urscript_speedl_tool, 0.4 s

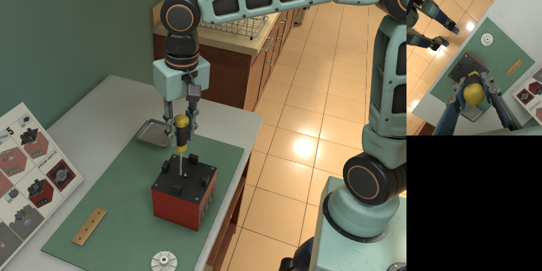R -26 503 562, 0 100 0, -84 0 -55, 31. Base. Camera 855, 3 67 74, 100 -5 0

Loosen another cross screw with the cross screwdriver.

speedl(in_tool([0.062, -0.051, 0.038, 0.01, 0.00, 2.08]), a=5)
rq_move(255)
set_base([0.000, 0.000, 0.000])
